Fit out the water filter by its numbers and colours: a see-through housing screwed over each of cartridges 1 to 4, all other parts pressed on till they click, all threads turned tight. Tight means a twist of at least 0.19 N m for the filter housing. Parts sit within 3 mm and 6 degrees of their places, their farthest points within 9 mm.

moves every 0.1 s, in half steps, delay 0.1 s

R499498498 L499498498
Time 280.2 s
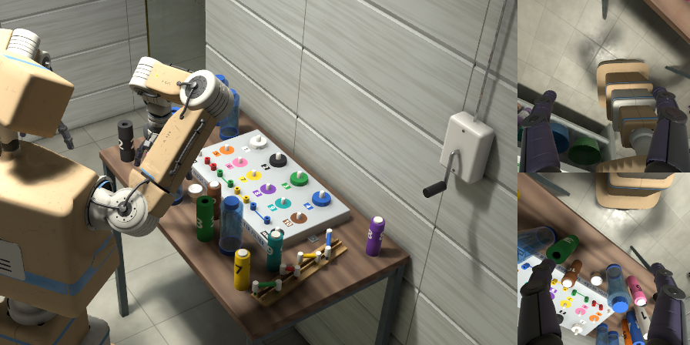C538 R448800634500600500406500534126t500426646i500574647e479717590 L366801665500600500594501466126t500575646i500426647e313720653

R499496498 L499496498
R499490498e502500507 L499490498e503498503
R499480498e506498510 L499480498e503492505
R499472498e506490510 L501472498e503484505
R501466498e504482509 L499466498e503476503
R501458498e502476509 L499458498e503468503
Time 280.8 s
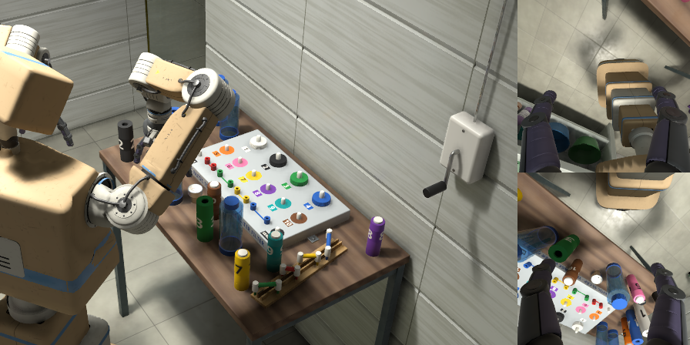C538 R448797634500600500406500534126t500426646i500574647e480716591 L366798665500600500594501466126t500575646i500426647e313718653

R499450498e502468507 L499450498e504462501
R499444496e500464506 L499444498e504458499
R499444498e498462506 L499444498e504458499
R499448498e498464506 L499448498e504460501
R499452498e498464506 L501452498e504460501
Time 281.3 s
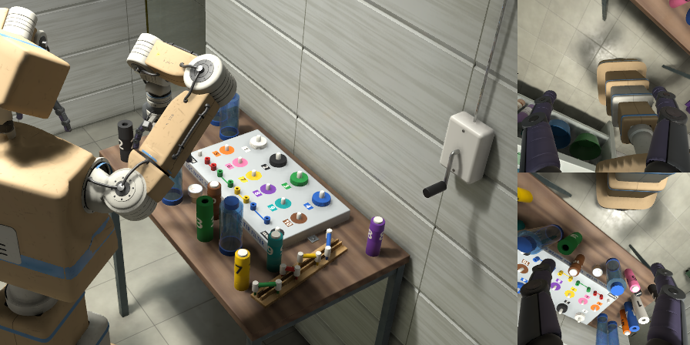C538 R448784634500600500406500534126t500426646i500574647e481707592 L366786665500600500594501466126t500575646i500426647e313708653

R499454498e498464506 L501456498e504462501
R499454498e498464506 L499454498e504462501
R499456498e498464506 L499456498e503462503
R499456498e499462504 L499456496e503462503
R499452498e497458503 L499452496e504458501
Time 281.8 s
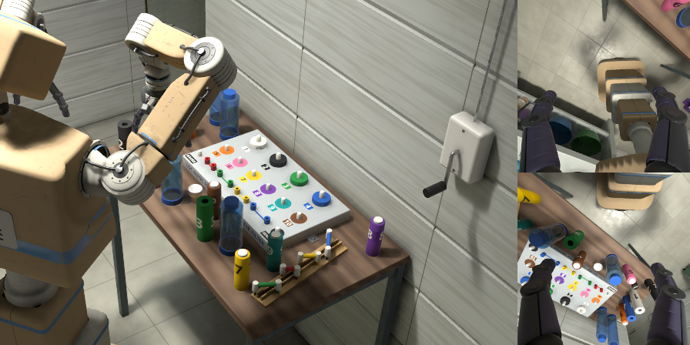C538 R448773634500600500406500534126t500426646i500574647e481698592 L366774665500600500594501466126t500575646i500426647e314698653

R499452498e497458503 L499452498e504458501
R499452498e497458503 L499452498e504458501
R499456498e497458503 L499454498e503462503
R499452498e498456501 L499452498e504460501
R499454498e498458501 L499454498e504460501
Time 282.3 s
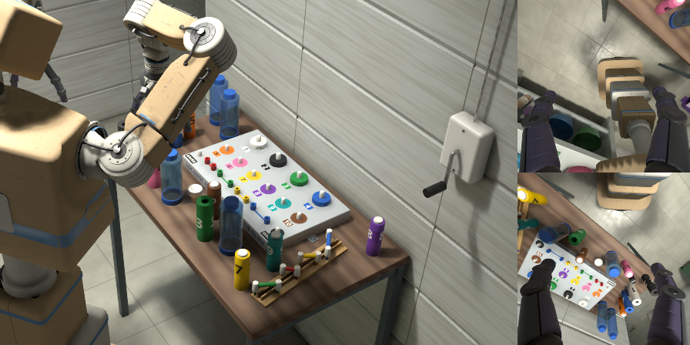C538 R448761634500600500406500534126t500426646i500574647e481686592 L366762665500600500594500466126t500575646i500426647e314687653

R499456498e498458501 L499456498e504460501
R499456496e498458501 L499456498e504460501
R499454496e498458501 L499456498e504460501
R499454498e497460503 L499454498e504460501
R499456498e497460503 L499456498e504460501
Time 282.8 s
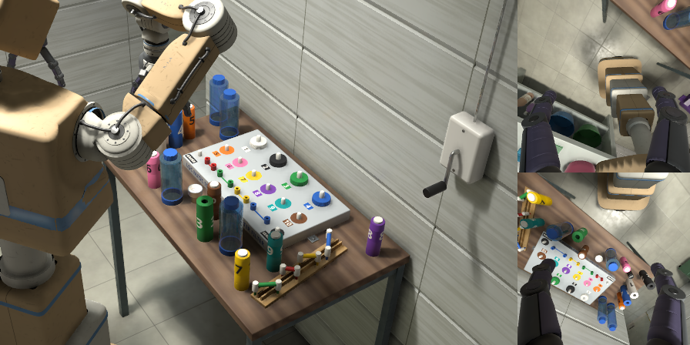C538 R448750634500600500406500534126t500426646i500574647e481675592 L366751665500600500594501466126t500575646i500426647e314676653

R499456498e497460503 L499456496e504458501
R499454498e498456501 L499454496e504456501
R499452498e497456503 L499452498e504456499
R499454496e497458503 L499454498e504458501
R499452498e497458503 L499452498e504456501
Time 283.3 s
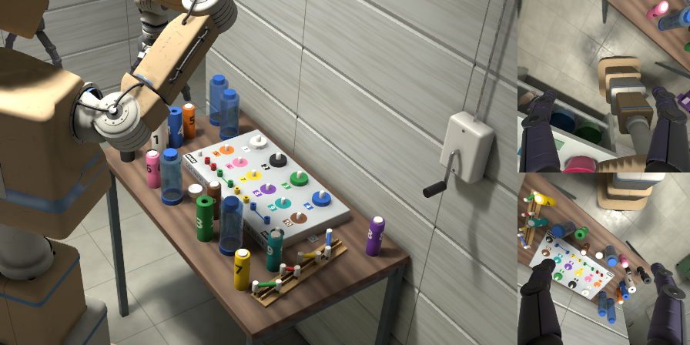C538 R448739634500600500406500534126t500426646i500574647e481664592 L366740665499600500594501466126t500575646i500426647e314665653

R499454498e499458504 L499454496e504458501
R499452498e497456503 L499452498e504456501
R499452496e498454501 L499452498e504456501
R499454496e497456503 L499452498e504456501
R499458498e499460504 L499458496e503460503
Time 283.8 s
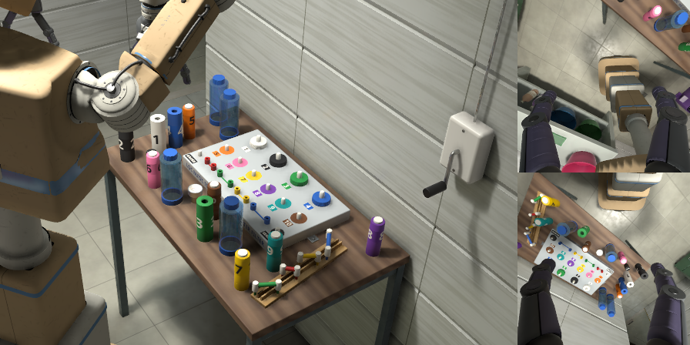C538 R448727634500600500406500534126t500426646i500574647e481652592 L366728665500600500594501466126t500575646i500426647e314654653

R499466498e500464506 L499466496e503464505
R499474498e500474506 L499474498e503474503
R499482496e499486504 L499484498e504484501
Re498494501 L499490498
hold
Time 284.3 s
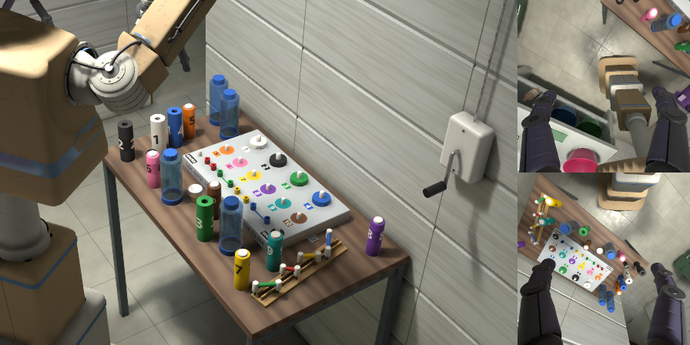C538 R448720634500600500406500534126t500426646i500574647e481644593 L366721665500600500594500466126t500575646i500426647e314645654

hold
hold
B500500499
B501501495
B502501489
B504502483
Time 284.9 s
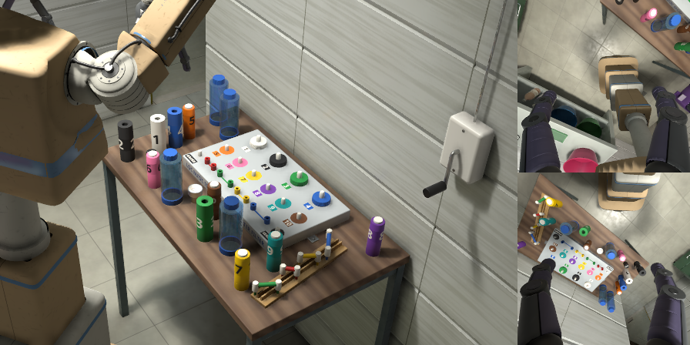C538 R449719634500600500406500534126t500426646i500574647e481644592 L366721665500600500594501466126t500575646i500426647e314645654

L499498498 B505503477
B507504471
B507505466
B509505459
B510506453
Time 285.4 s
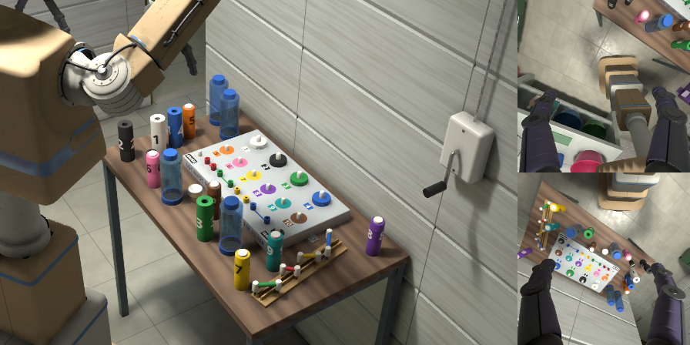C538 R454719630500600500409500542126t500426646i500574647e483644586 L375721669500600500591501458126t500575646i500426647e322645662

B512506447
B512507443
B514508438
B514508435
B516509430
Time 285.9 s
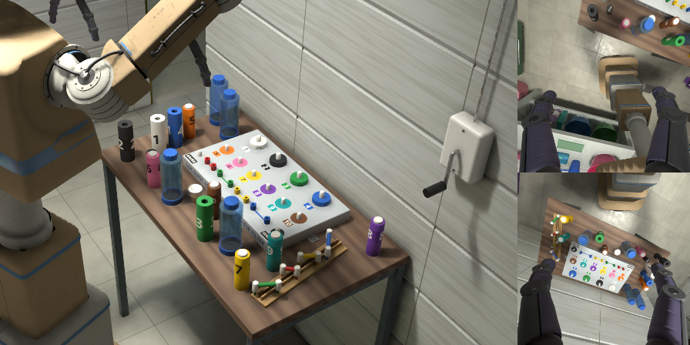C538 R464719621500600500419500559126t500426646i500574647e484644572 L394721674500600501581501441126t500575646i500426647e341645677

B517509425
B517509423
B518509420
B519510416
B519511413
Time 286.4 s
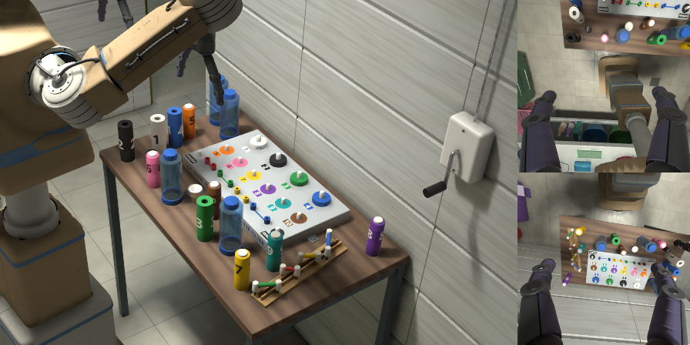C538 R476719605500600500437500578126t500426646i500574647e482644552 L422721674500600501563501422126t500575646i500426647e371645692

B519511411
B520510411
B521510410
B520511409
B520511410
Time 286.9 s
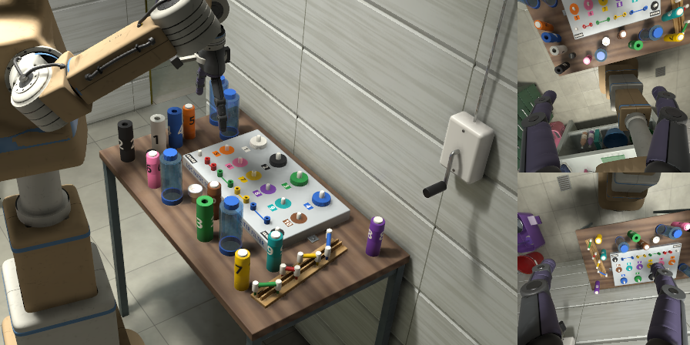C538 R483719582500600500465500594126t500426646i500574647e473644530 L453721666500600501535501406126t500575646i500426647e411645698

B520511410
B520510411
B519510413
B520510411
B519510415
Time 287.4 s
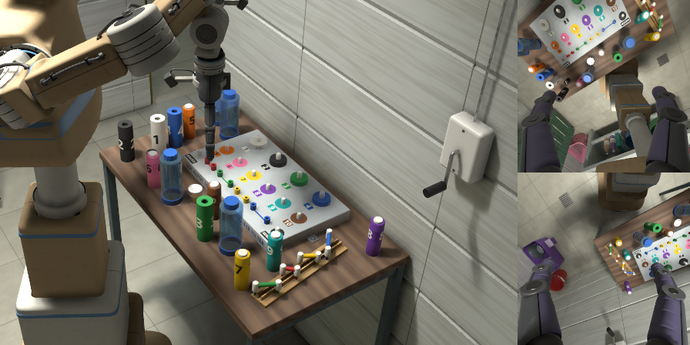C538 R483719559500600500496500600126t500426646i500574647e456644512 L481721647500600501504501400126t500575646i500426647e451645691

B519510417
B518510420
B517509424
B516509427
B515509430
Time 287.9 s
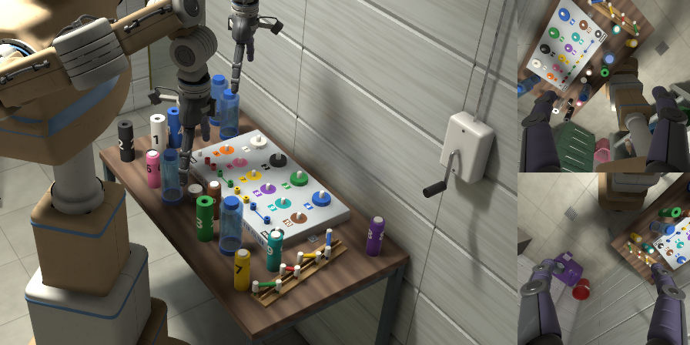C538 R476719538500600500525500597126t500426646i500574647e438644502 L500721623500600501475501403126t500575646i500426647e484645674

B514508436
B513507440
R498498501 B512507446
B511506450
B510506455
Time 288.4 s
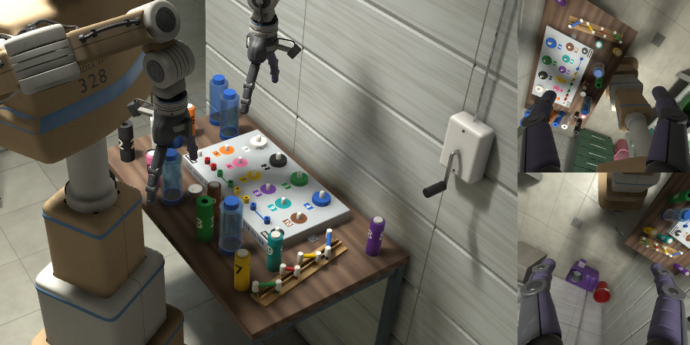C538 R467719524500600500546500589126t500426646i500574647e421644497 L509721602500600501454501411126t500575646i500426647e505645655

B508505461
B507504467
B506503472
B505503479
B503502485
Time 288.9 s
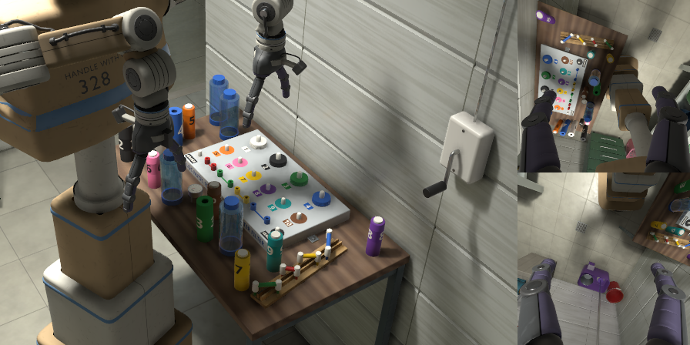C538 R460719517500600500558500582126t500426646i500574647e411644496 L512721588501600500442501418126t500575646i500426647e516645641

B502501492
hold
hold
hold
L497518503t500491500i500510500e503506497
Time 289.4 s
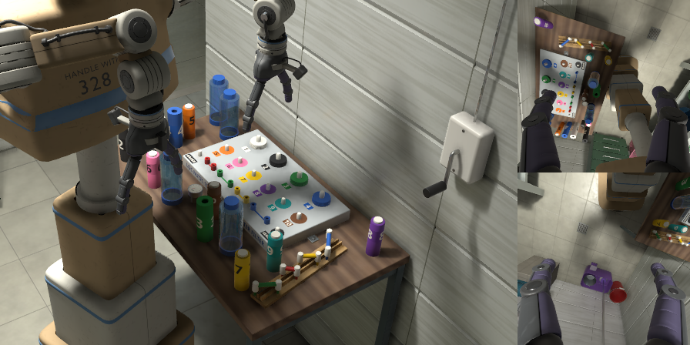C538 R459719515500600500560500580126t500426646i500574647e409644496 L513721585501600500440501420126t500575646i500426647e518645638

L494542507500498500500t500488500i500512500e505510497
L488570513500488500500t500489500i500511500e508514500
L479586523500476500500t500492500i500511500e512518503
L470596535500470500500t500494500i500511500e520532503
L463596546498470499500t500495500i500511500e526550503
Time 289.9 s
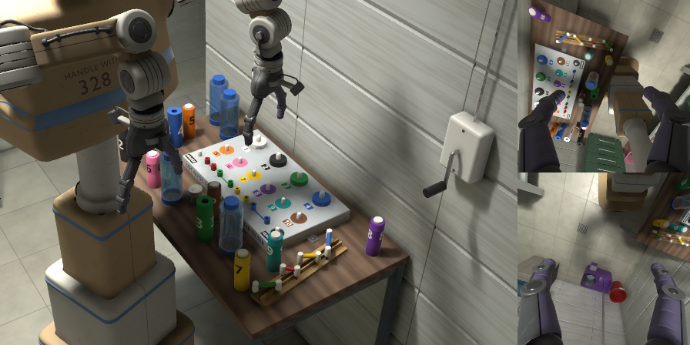C538 R459719515500600500560500580126t500426646i500574647e409644496 L511734587501600501447501415104t500561646i500440647e519647638

L457594551498470499500t500494500i500511500e528558503
L454592556500470500500t500493500i500510500e529568502
L451586559500470500500t500492500i500504500e527574501
L448584561500470500500t500492500i500503500e523572500
L445584564500468500500t500498500i500501500e513572491
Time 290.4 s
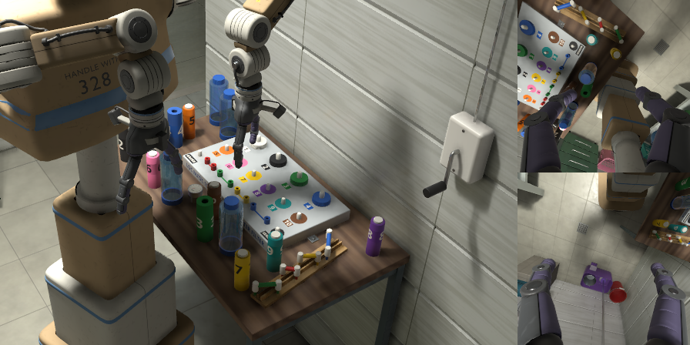C538 R459719515500600500560500580126t500426646i500574647e409644496 L501758600501600501471501404078t500551646i500455647e526662638

L445582564500468500500t500493500i500519498e511570491
L445582566500468500500t500499500i500501500
L445582564500470500500t500498500
L448584561500470500500t500499499
L451586557500470500500e492612512
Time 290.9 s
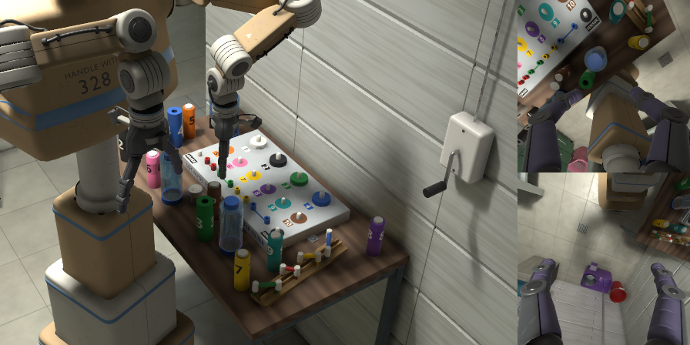C538 R459719515500600500560500580126t500426646i500574647e409644496 L488781616500600501498501400067t500545647i500461647e528682635

L456592554498470499500e487618532
L460594549499470498500e482622551
L468592541501468498500e479608563
L475580531500470500500
L487560517498474499500
